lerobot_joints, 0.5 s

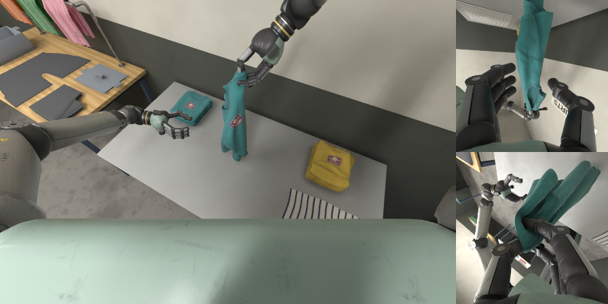R joints 124 29 -128 89 -29 54 -92, 573 -42 1311, -18 59 -79, -13 -81 -57, 0, tips 0 3 140, 23 -6 142, 0 15 150, -23 -7 141. L joints 67 45 -110 60 9 74 -29, 581 180 1079, -8 -98 -19, 100 -8 -1, 55, tips 0 37 145, 23 -36 147, 0 -36 147, -23 -36 147. Torso joints 937. Base. Head 0 60. Camera 123 1 1647, 49 0 -87, 0 -100 0
{"right_j1.pos": 124.2, "right_j2.pos": 28.6, "right_j3.pos": -128.4, "right_j4.pos": 88.8, "right_j5.pos": -29.3, "right_j6.pos": 53.9, "right_j7.pos": -92.0, "right_grip.pos": 0, "right_thumb_x.pos": 0.0, "right_thumb_y.pos": 2.6, "right_thumb_z.pos": 140.0, "right_index_x.pos": 23.0, "right_index_y.pos": -6.1, "right_index_z.pos": 141.5, "right_middle_x.pos": 0.0, "right_middle_y.pos": 15.2, "right_middle_z.pos": 149.7, "right_ring_x.pos": -23.0, "right_ring_y.pos": -7.3, "right_ring_z.pos": 140.8, "left_j1.pos": 67.3, "left_j2.pos": 45.1, "left_j3.pos": -109.8, "left_j4.pos": 60.1, "left_j5.pos": 8.6, "left_j6.pos": 73.7, "left_j7.pos": -28.7, "left_grip.pos": 43, "left_thumb_x.pos": 0.0, "left_thumb_y.pos": 37.0, "left_thumb_z.pos": 144.8, "left_index_x.pos": 23.0, "left_index_y.pos": -35.6, "left_index_z.pos": 146.8, "left_middle_x.pos": 0.0, "left_middle_y.pos": -35.6, "left_middle_z.pos": 146.5, "left_ring_x.pos": -23.0, "left_ring_y.pos": -35.6, "left_ring_z.pos": 146.6, "t1.pos": 937.2, "forward.pos": 0.0, "left.pos": 0.0, "turn_left.pos": 0.0, "pan.pos": 0.0, "tilt.pos": 60.2}

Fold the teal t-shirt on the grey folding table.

{"right_j1.pos": 124.3, "right_j2.pos": 24.5, "right_j3.pos": -131.0, "right_j4.pos": 84.3, "right_j5.pos": -28.3, "right_j6.pos": 61.0, "right_j7.pos": -98.6, "right_grip.pos": 0, "right_thumb_x.pos": 0.0, "right_thumb_y.pos": 13.7, "right_thumb_z.pos": 132.8, "right_index_x.pos": 23.0, "right_index_y.pos": -6.5, "right_index_z.pos": 141.4, "right_middle_x.pos": 0.0, "right_middle_y.pos": -8.4, "right_middle_z.pos": 139.7, "right_ring_x.pos": -23.0, "right_ring_y.pos": -7.0, "right_ring_z.pos": 141.1, "left_j1.pos": 65.6, "left_j2.pos": 43.6, "left_j3.pos": -108.6, "left_j4.pos": 57.5, "left_j5.pos": 9.0, "left_j6.pos": 75.9, "left_j7.pos": -28.9, "left_grip.pos": 43, "left_thumb_x.pos": 0.0, "left_thumb_y.pos": 37.0, "left_thumb_z.pos": 144.9, "left_index_x.pos": 23.0, "left_index_y.pos": -35.3, "left_index_z.pos": 146.8, "left_middle_x.pos": 0.0, "left_middle_y.pos": -35.3, "left_middle_z.pos": 146.6, "left_ring_x.pos": -23.0, "left_ring_y.pos": -35.3, "left_ring_z.pos": 146.7, "t1.pos": 937.3, "forward.pos": 0.1, "left.pos": 0.0, "turn_left.pos": 0.0, "pan.pos": 0.1, "tilt.pos": 60.0}
